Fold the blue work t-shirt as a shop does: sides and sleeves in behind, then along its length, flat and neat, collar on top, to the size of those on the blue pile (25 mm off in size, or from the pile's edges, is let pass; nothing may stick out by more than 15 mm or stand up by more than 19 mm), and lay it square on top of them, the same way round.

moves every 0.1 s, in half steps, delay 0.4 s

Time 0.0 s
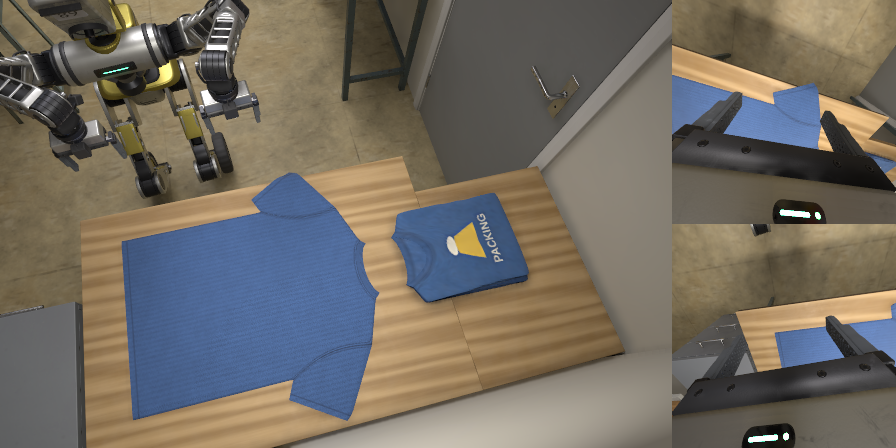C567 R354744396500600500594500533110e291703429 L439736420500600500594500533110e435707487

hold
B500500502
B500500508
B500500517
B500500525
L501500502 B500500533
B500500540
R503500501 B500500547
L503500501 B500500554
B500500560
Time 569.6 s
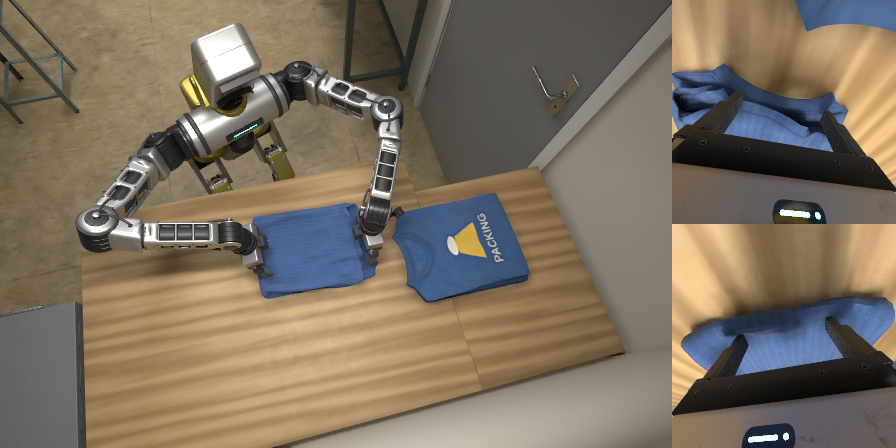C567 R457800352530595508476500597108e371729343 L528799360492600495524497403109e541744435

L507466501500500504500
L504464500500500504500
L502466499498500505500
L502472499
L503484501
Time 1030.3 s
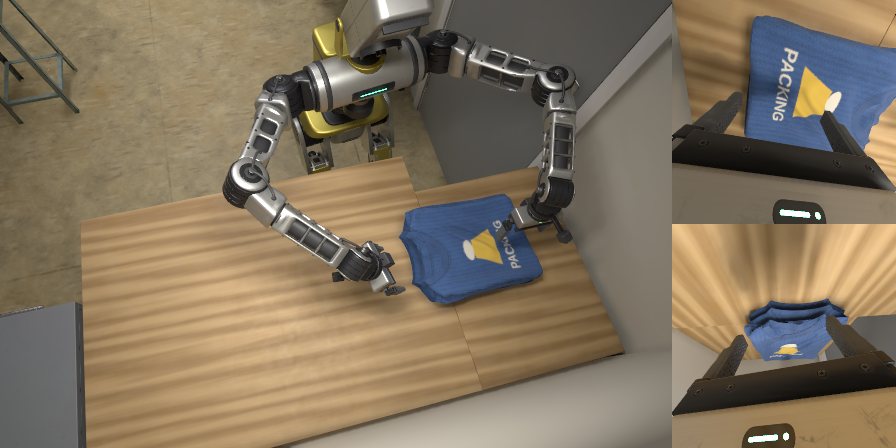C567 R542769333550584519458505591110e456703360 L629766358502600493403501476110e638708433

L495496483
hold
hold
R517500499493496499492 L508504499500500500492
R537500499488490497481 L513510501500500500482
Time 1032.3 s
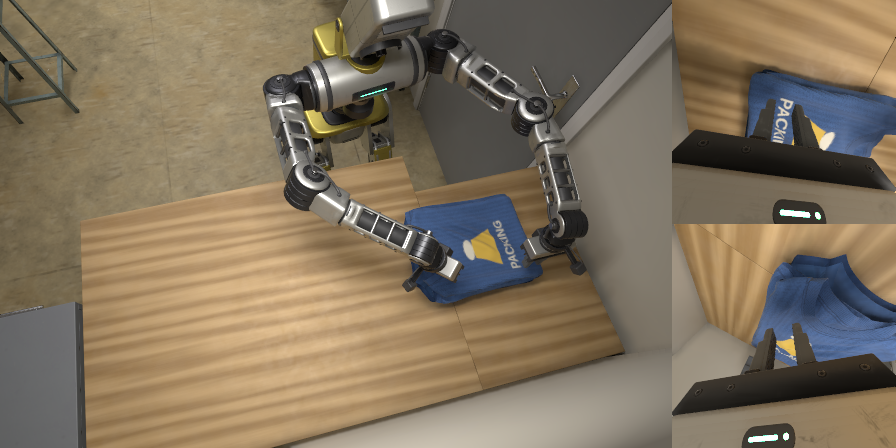C567 R584770330551586497427545551024e494707361 L638774339503599489403500476024e624716416

R545520493483484501494 L508510499500500500494
R540518496485486500500 L505510498
R531516497489488500500 L505508498
R516508497494492501500 L502504499
hold
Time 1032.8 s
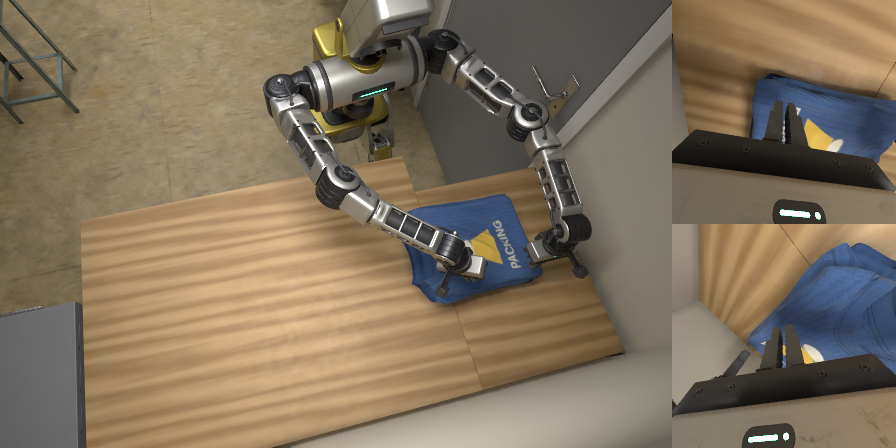C567 R600776329552585492419552526000e510717367 L641778339502600490403500476000e623719414

L500500500
hold
hold
L500510500
L500518500502500499500
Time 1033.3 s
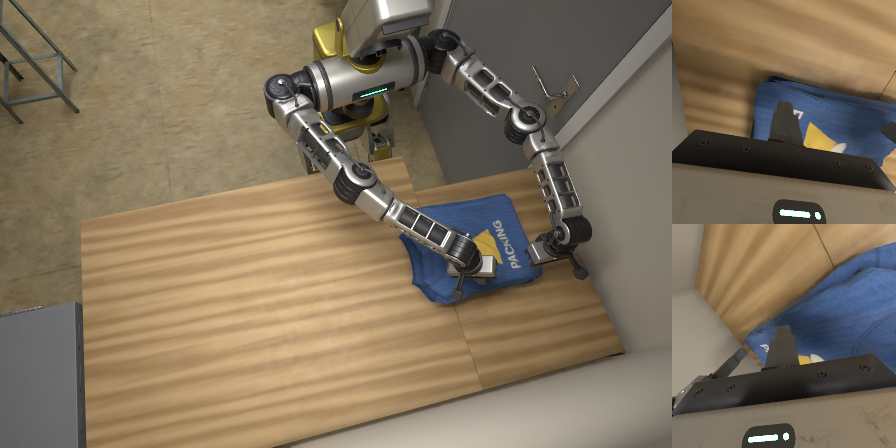C567 R605778328552585490417553516000e516720371 L642779338502600490403500476000e622719413

L501526502
L499528503
L501530502
L500530500
L498526501
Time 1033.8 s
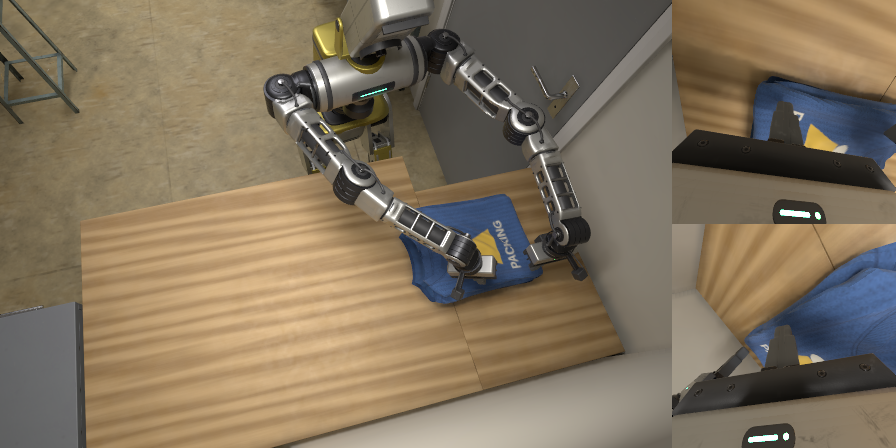C567 R605778328552585490417553516000e515720371 L642781338502600491403500476000e621721413

L498522501502502499500
hold
L499504498500500500500
hold
hold
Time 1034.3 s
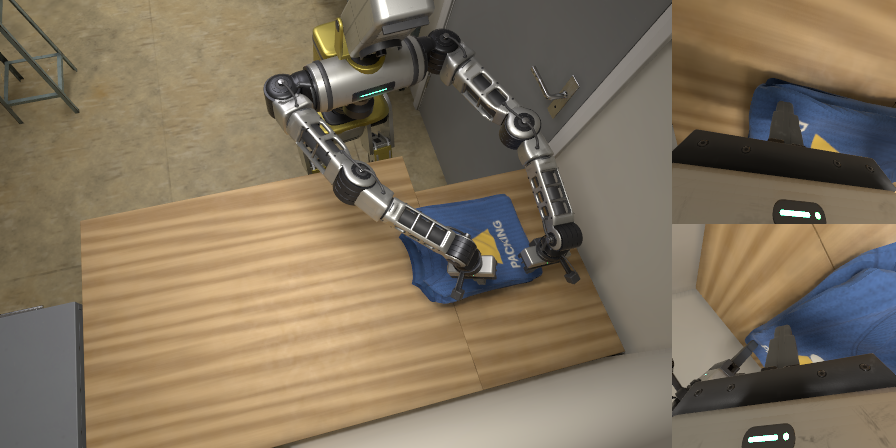C567 R605778328552585490417553517000e515720371 L642789339502600492403500476000e620725412

L500504500
L500508500
L500510500
L500510500
L500512500
R502502499 L500514500
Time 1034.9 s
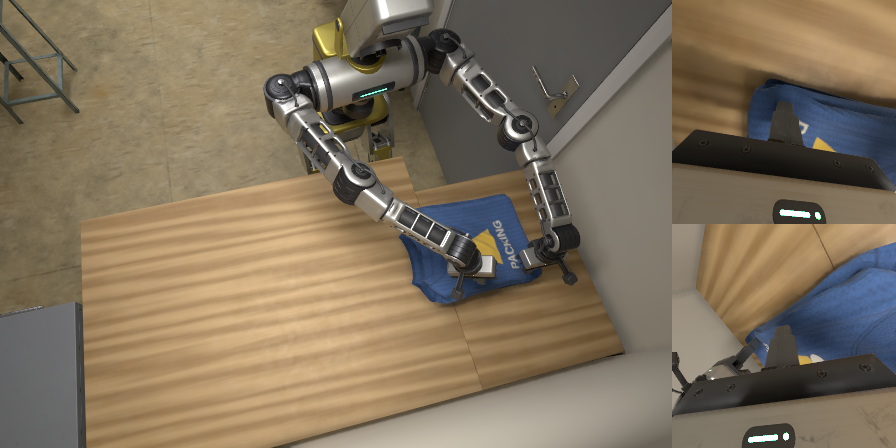C567 R605778328552585490417553517000e515720371 L642790339503600492403501477000e620725412

hold
L500514500
hold
hold
R501508497 L501516502
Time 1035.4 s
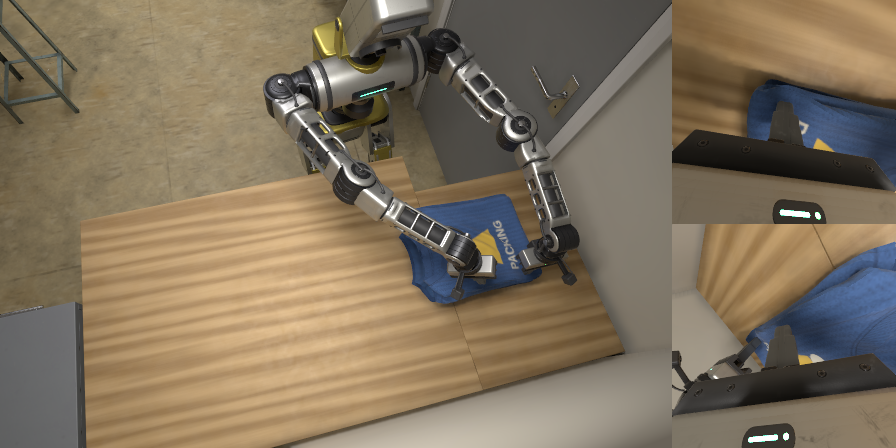C567 R605778328552585489417553516000e516720371 L642791339503600492403501477000e619726411

R501514497
R502520499
R502522499 L500516500
R502524499
R501526497
R501526497
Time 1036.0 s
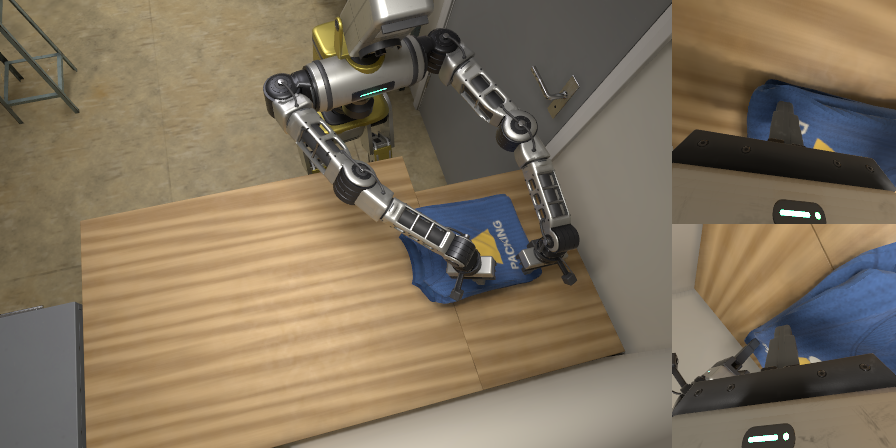C567 R605780328552585489417553516000e516722371 L642791339503600491403501477000e619726411

R502524499
R502520499
R501516497
hold
R502506499
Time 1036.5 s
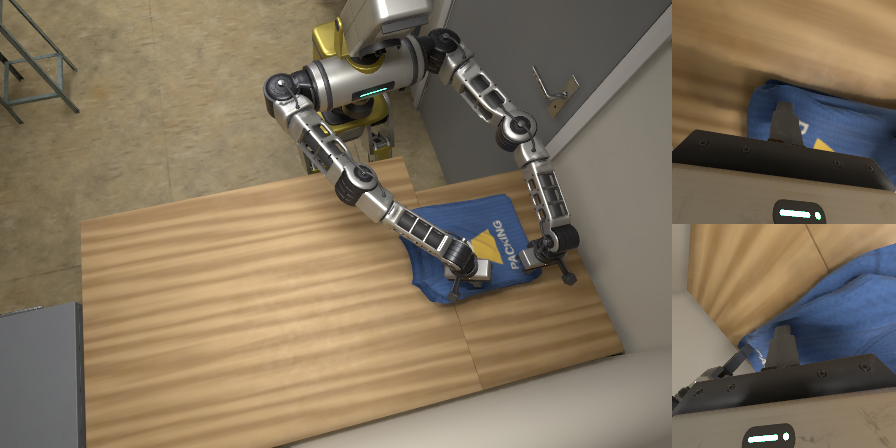C567 R605787328552585490417553516000e517726372 L642791339503600492403501477000e619726411

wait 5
R501504497
hold
hold
hold
hold
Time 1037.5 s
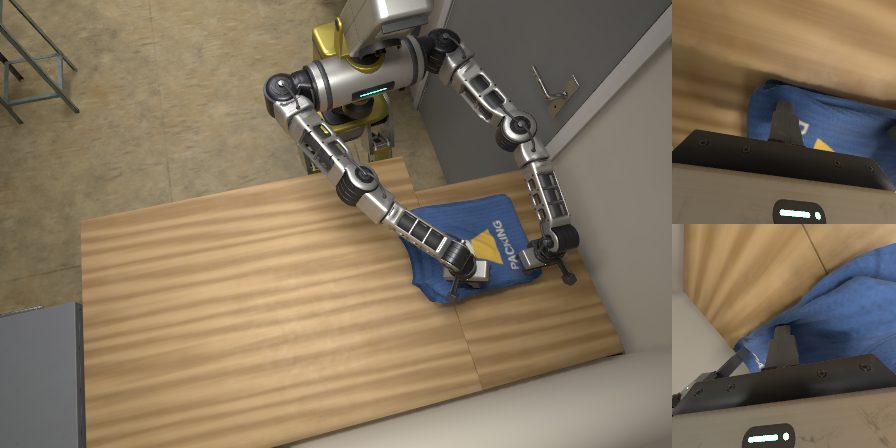C567 R605789328552585489417553516000e518728373 L642791339503600492403501477000e619726411

R502506499
hold
R502506499
R498506496
R489508496
R483508496
R480506494
R480508494
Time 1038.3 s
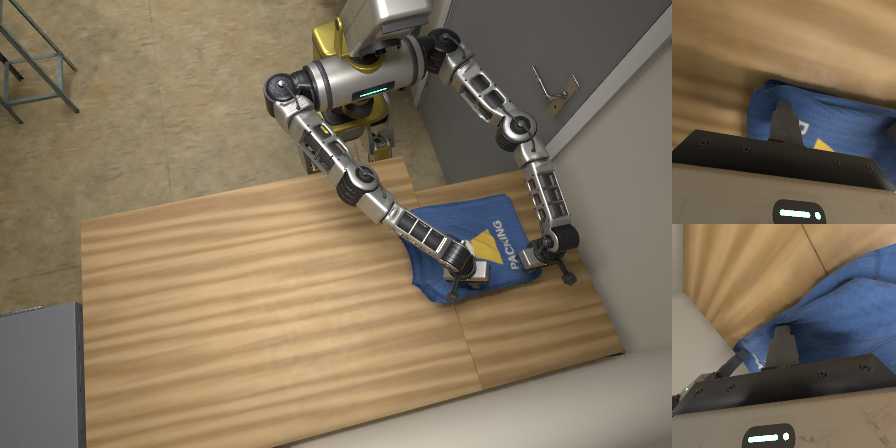C567 R605789328552585489417553516000e518728373 L642791339503600491403501477000e619726411

R478508494
R477508493
R477510493
R477510493
R474510492
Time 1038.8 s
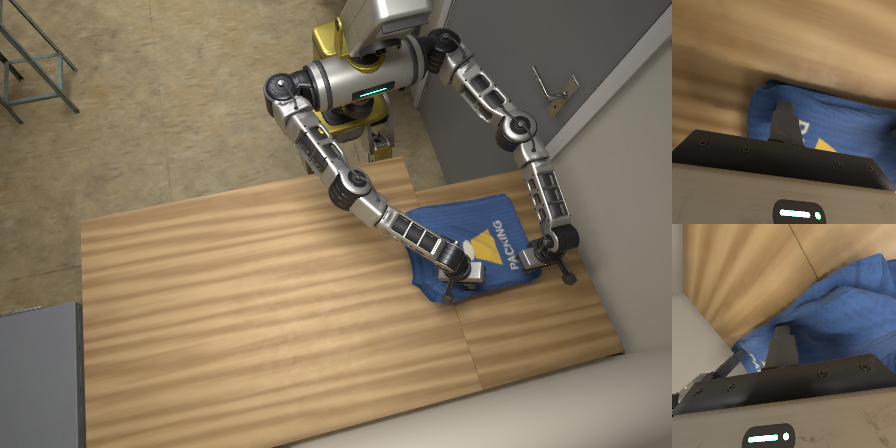C567 R602789327553584489417554516000e513726369 L642791339503600491403500477000e619726411

R474510492
R474512492
R473512492 L501518502
R473512492
R474512492
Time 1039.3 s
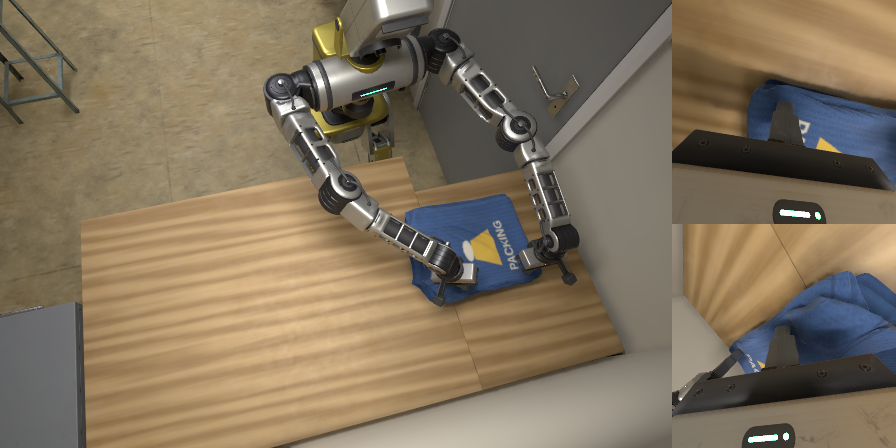C567 R597789326553584489418554516000e507724365 L642791339502600491403500477000e619726411

R475512493
R473514492
R473514492
R475514493
hold
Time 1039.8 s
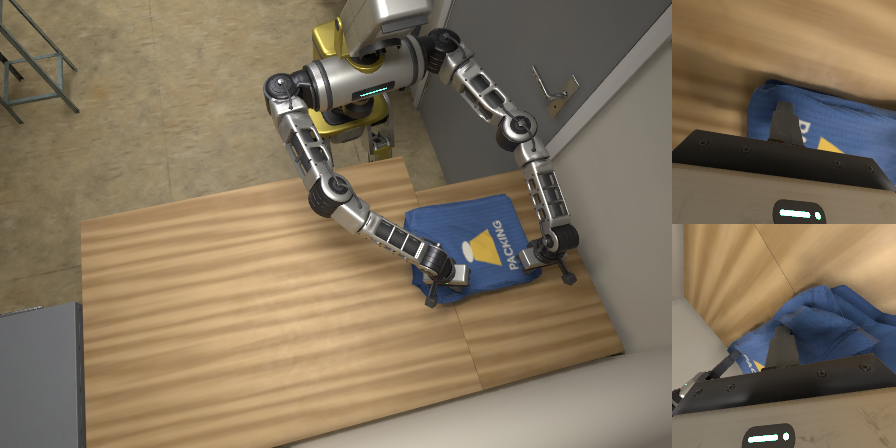C567 R592789325554584489418555516000e501722363 L642791339503600491403500477000e619726411

R489512496
hold
hold
hold
hold
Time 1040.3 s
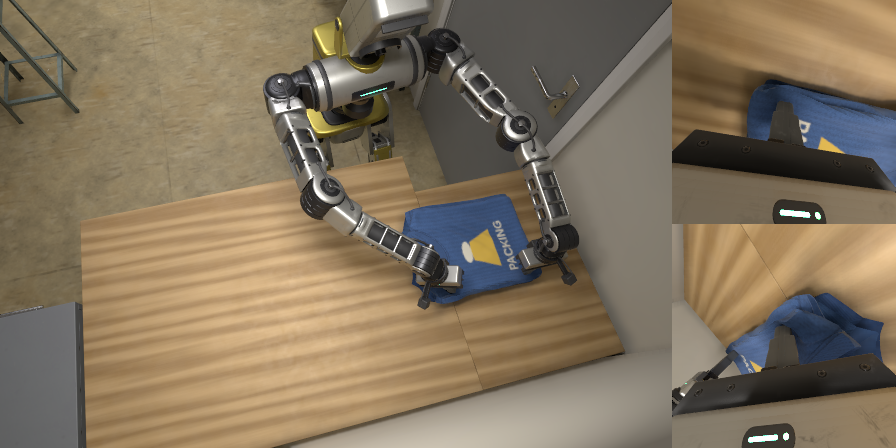C567 R588789325554584489418555516000e497721361 L642791339503600491403500477000e619726411

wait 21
R494514496
R492514497
R488514497
R483514496
R481514497
R481516497
R480516498
R479514496
R479516496
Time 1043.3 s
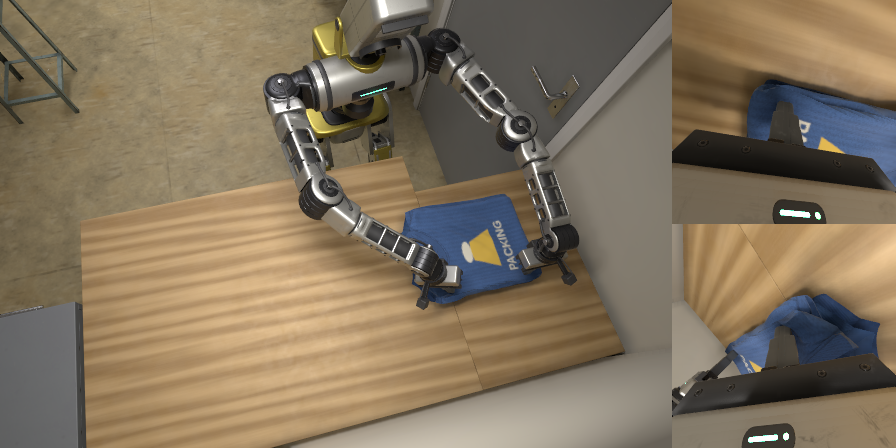C567 R587789325554584489418555516000e496720360 L641791339502600491403500477000e619726411

R480516498
R479514496
R479514496
R481514497
R486514497
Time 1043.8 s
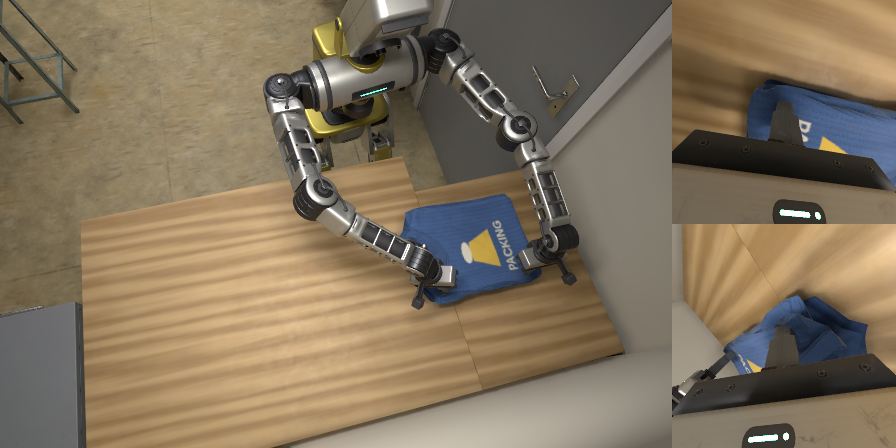C567 R584789325554584489418555516000e493719359 L641791339502600491403500477000e619726411

hold
hold
hold
R495514498
R496516500
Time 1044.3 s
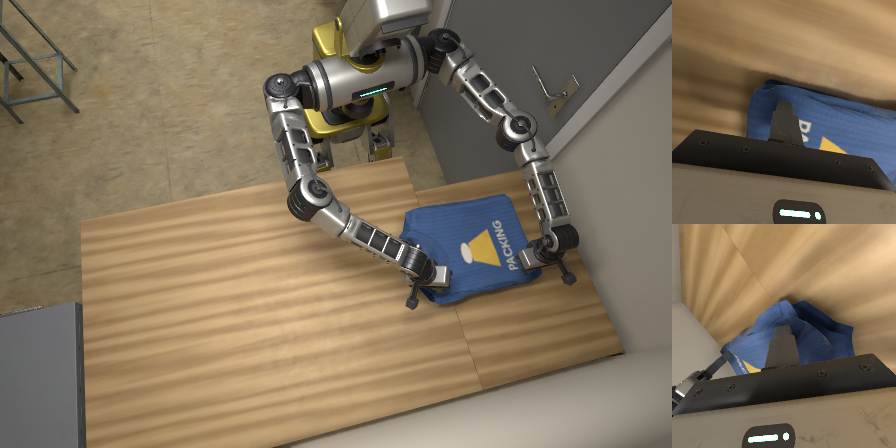C567 R580790324553584489418554516000e490718359 L641791339502600491403500477000e619726411

R496518500
R495520498
hold
R496522500
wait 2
L502502499
L503498501
L503492501
L503482501
R496522500 L501474497
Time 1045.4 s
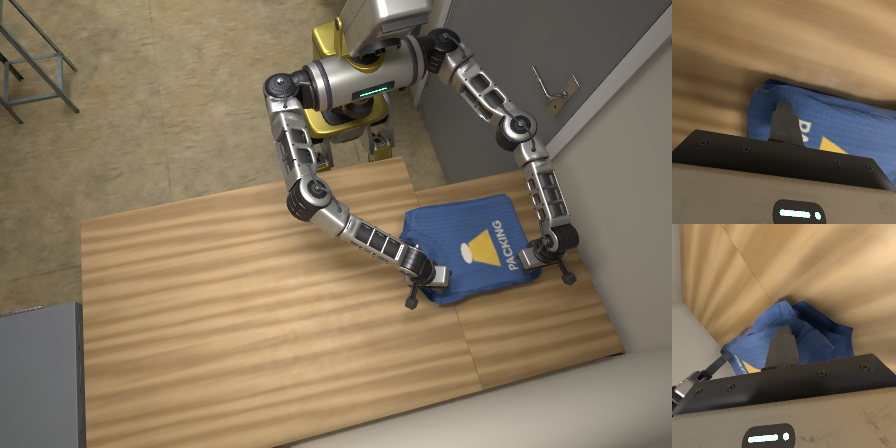C567 R580790324554584489418555516000e490719359 L641791339503600491403500477000e619726411

L500474496
R496522500 L501476497
L499480498
L497488497501500502500
L489494496
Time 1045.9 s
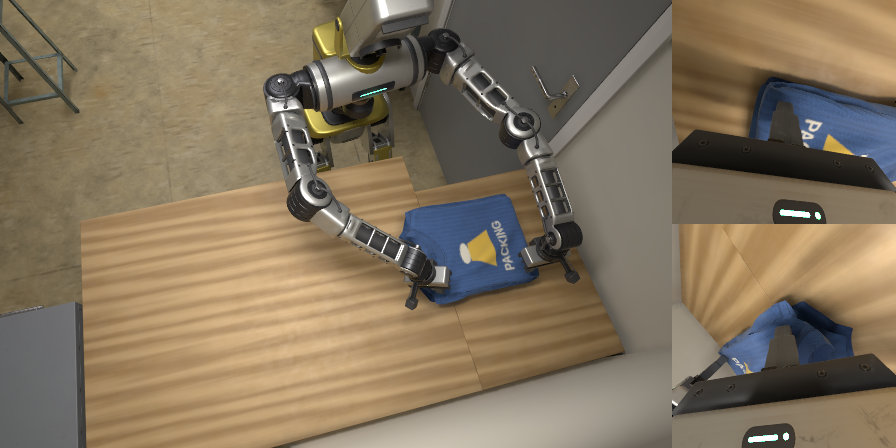C567 R580790324553584489418555516000e490718359 L642786339503600492403501477000e620723412

L469498489500500504500
L449498483499500507500
L429500477496500511500
L419500474497500512500
L415502476497500514500
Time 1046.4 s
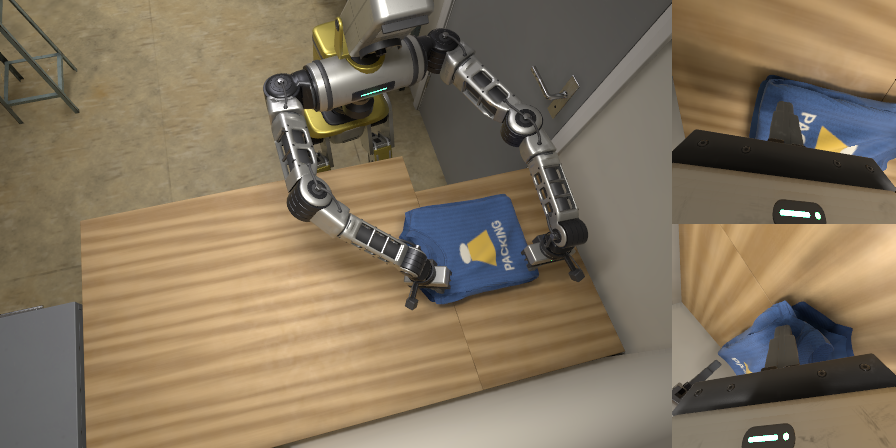C567 R580790324553584489418555516000e490718359 L640781338502600492403500477000e621721412

L415502476497502512500
L424502476496500511500
L437502480498500510500
L464504487499500507500
hold
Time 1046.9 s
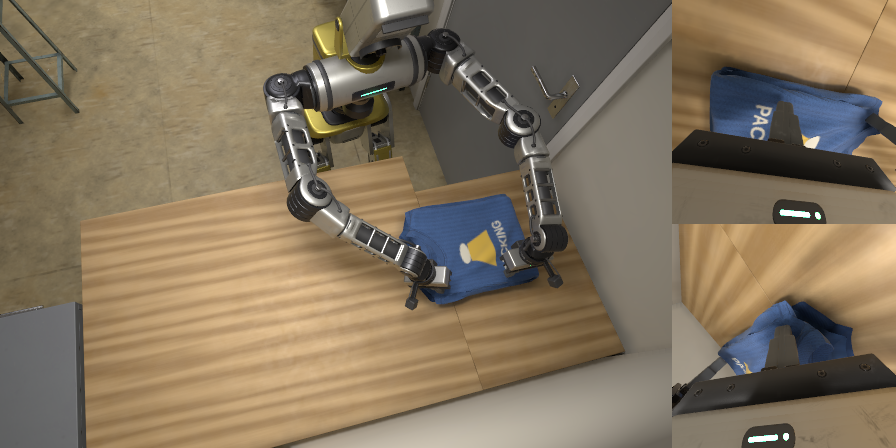C567 R580790324553584489418555516000e490718359 L621781333492599489403490477000e618721410

hold
hold
hold
hold
hold
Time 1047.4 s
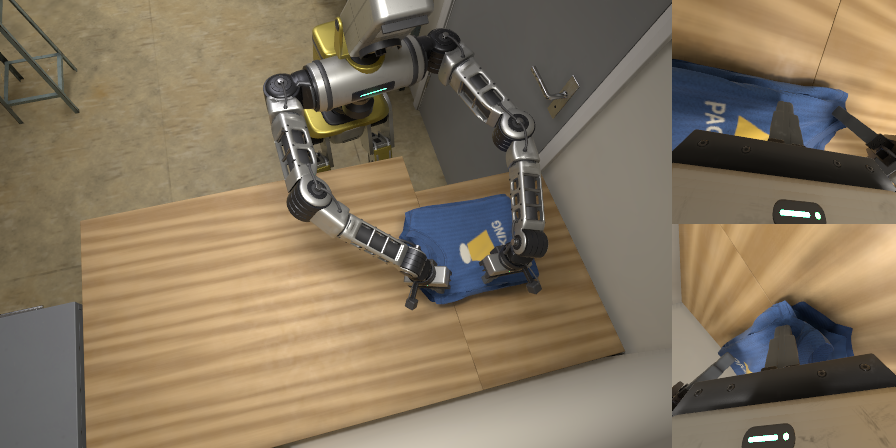C567 R580790324553584489418555516000e490718359 L608781329486598487404483477000e615721408

L503504497
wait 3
L499506498
L499512498
L501518497
L501520497
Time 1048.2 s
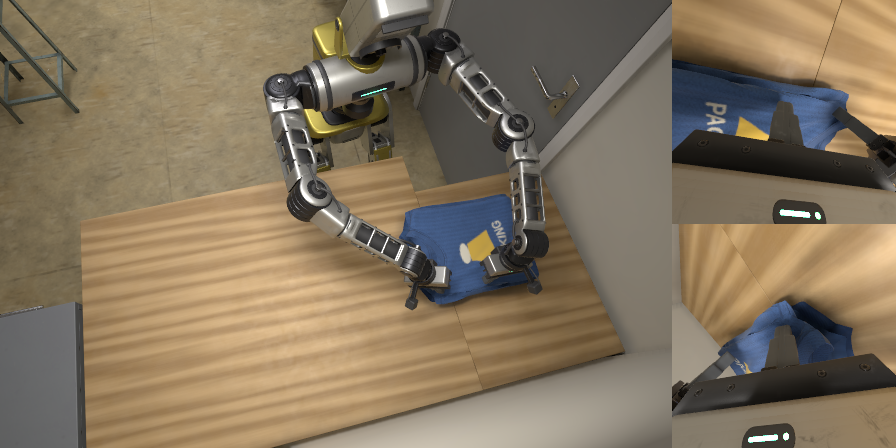C567 R580790324553584489418555516000e490718359 L608781329485598487404483477000e615722408

L498520496
L498522496
L499522498498500501500
L500520500
L501516497
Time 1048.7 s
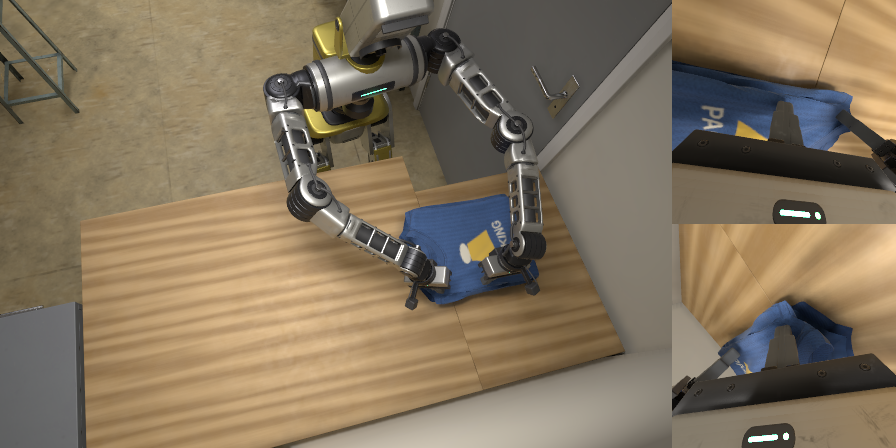C567 R580790324553584489418555516000e490718359 L608785329485598487404483477000e615723408

L501514497
hold
hold
hold
L501506497
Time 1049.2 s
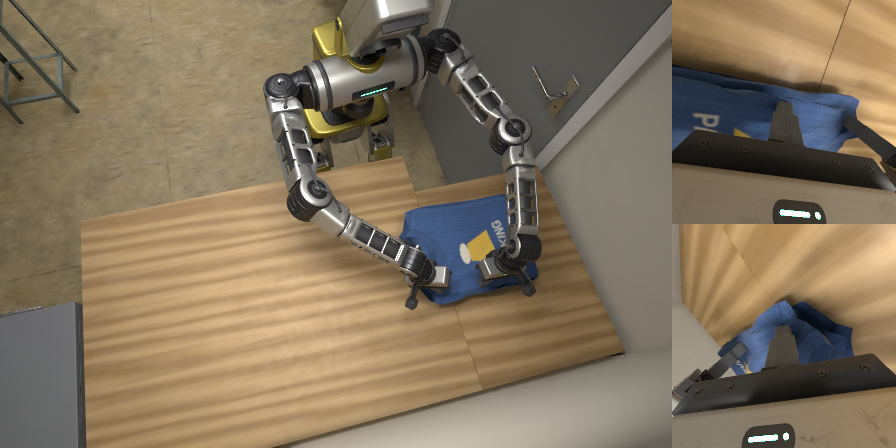C567 R580790324553584489418555516000e490718359 L608789329485598486404482478000e615726408

hold
L499506498
L499506498
L504508500501500497500
L512508501
L519506503501500497500
L523508503
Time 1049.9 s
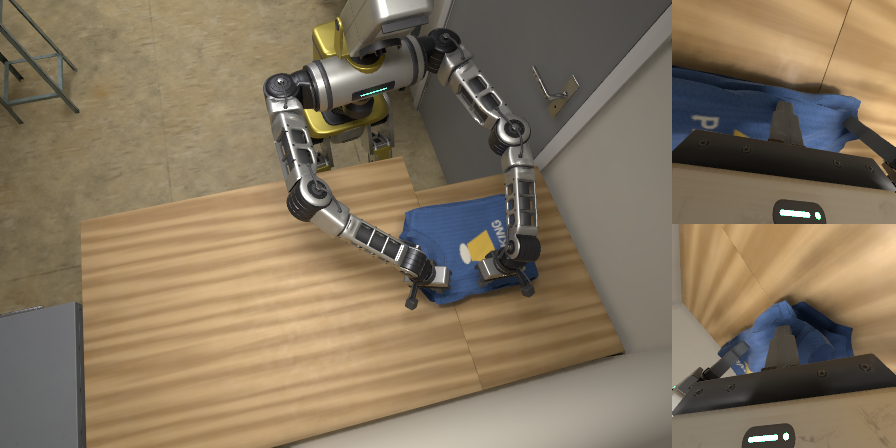C567 R580790324553584489418555516000e490719359 L608790329485598486404482478000e614726408

L525508502501500497500
L523508503501500497500
L524508505502498495500
L527510506
L527508506
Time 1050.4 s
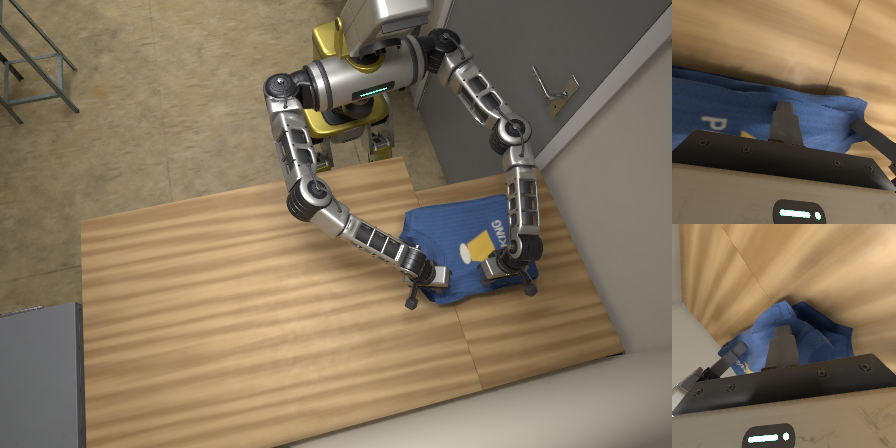C567 R580790324554584489418555516000e490719359 L611790330487598486404484478000e615726408

L528510505503500497500
L526510504502500495500
L524510505
L524510505
hold
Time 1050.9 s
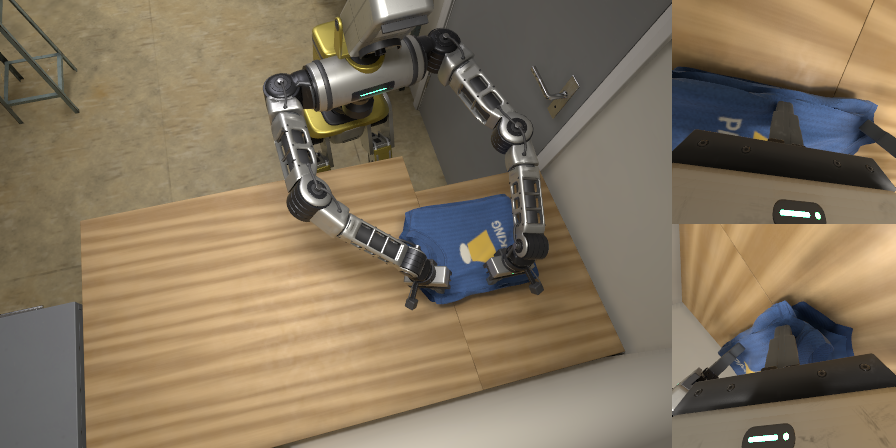C567 R580790324554584489418555516000e490719359 L615790331489598486404486477000e616726409

L512510501
hold
hold
hold
hold
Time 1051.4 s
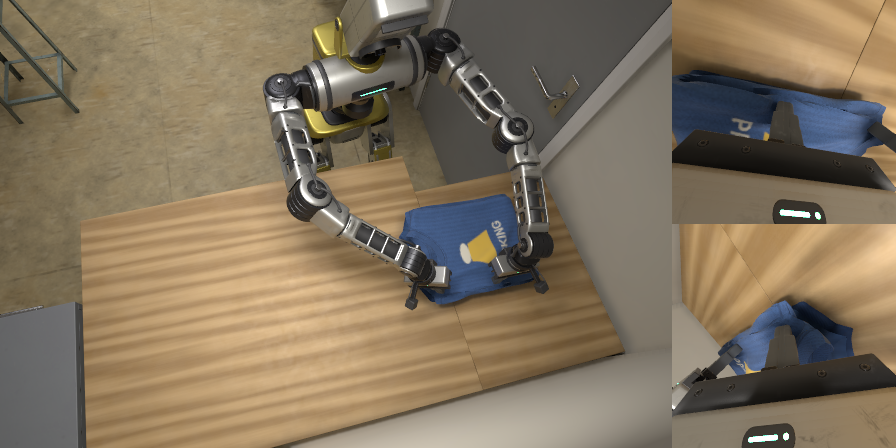C567 R580790324554584489418555516000e490719359 L619790331490599486403487478000e617726410

L510512502503500497500
L517512504
L526512504502498495500
L531512506
L534510507502500495500
L534512509502500495500
L532512508502498495500
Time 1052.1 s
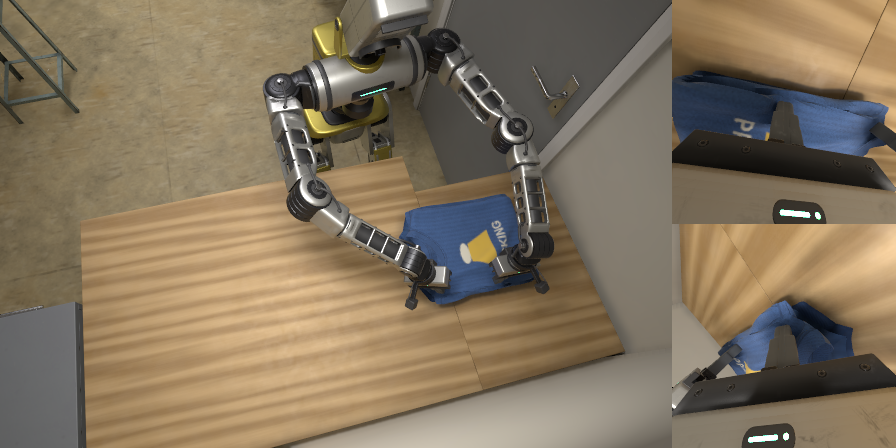C567 R580790324554584489418555516000e490719359 L620791332491599487403489477000e617726409

L534510507502498495500
L534510507502500495500
L534510507502500495500
L532510508502500495500
L529510507502500495500
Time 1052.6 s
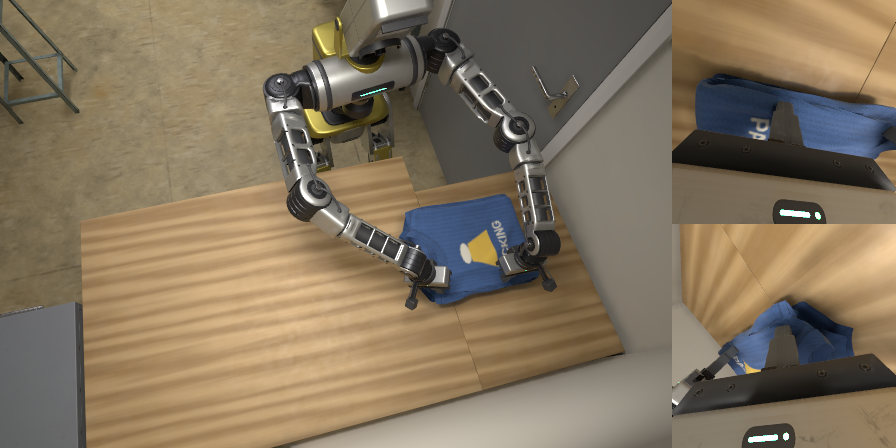C567 R580790324554584489418555516000e490719359 L626790333494599487403491477000e618726410

L528510505502498495500
L529510507
L527510508503500497500
L527510508502500495500
L527510506
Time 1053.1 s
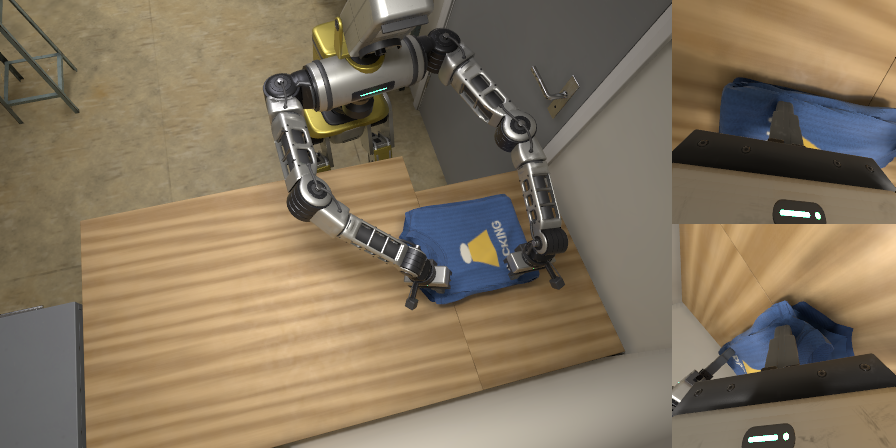C567 R580790324554584489418555516000e490719359 L632791335497599488403494477000e619726411

L529510507500498496500
L528510505500500496500
L531508506502500495500
L529510507502500495500
L527508506
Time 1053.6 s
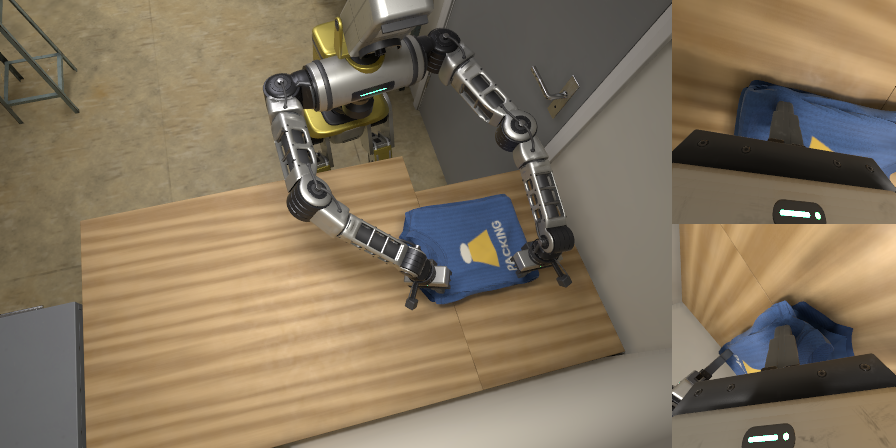C567 R580790324554584489418555516000e490719359 L637791336500599488403497477000e619726411

L529508507502498495500
L527510508
L527508508500500496500
L529508507500500496500
L529508507502500495500
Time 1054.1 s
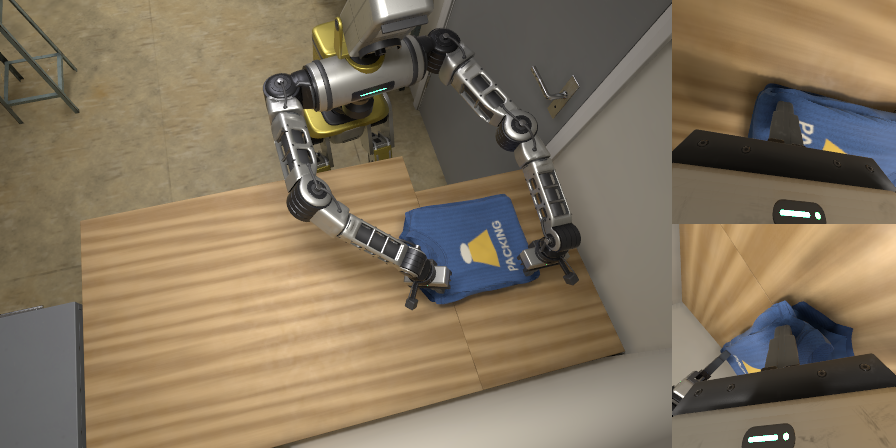C567 R580790324554584489418555516000e490719359 L643791338502599488403500477000e620727412

hold
hold
hold
R496510500 L506496499
R496496500 L506484499
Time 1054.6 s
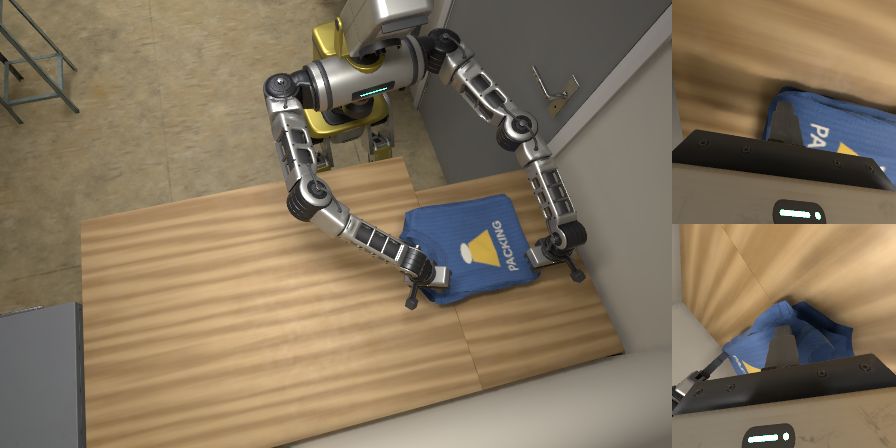C567 R580790324554584489418555516000e490719359 L648791339505599489403503477000e620727412

R497482499 L504474500
R497468499 L500466500
R500462500 L500460500
R497464499500500500514 L497456499500500500521
R482462493500496496500 L487454499498498501500
R459464487500490489536 L473454499498498501540
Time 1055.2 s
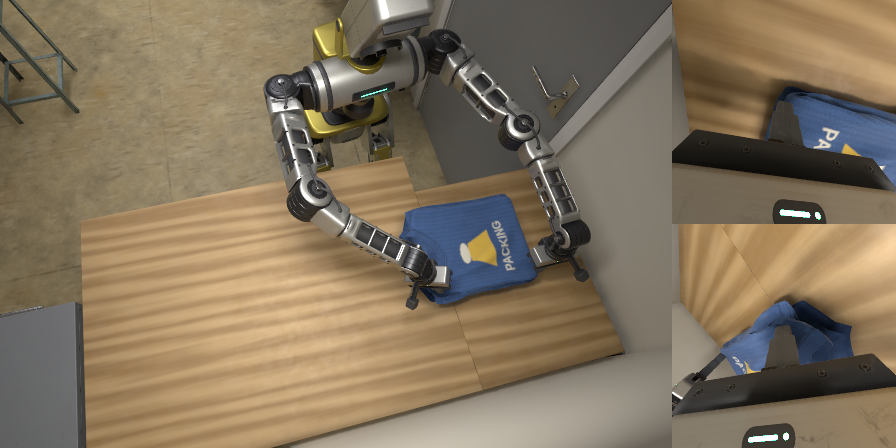C567 R580789324552585490417553516000e490717359 L649788339506599489403503477000e621725412

R440470483499484483500 L464454498498500501533
R428480481498482479525 L457458497498500501527
R428490481500484480500 L458462499498500501500
R434496483501486482526 L462466499498500501519
R439500485500488485500 L469472498499500503500
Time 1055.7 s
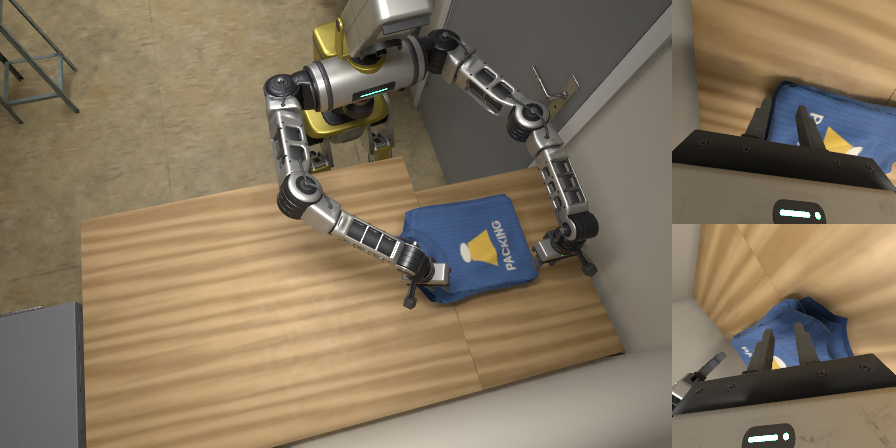C567 R574777322557582492419558512039e477713357 L645774339506599488403503476054e625716416

R444500487500490485519 L471478498499500503513
R451500489501492487500 L475482498
R461500491500494489500 L480486500498500501500
R478500494499496494500 L489492500
L497498499
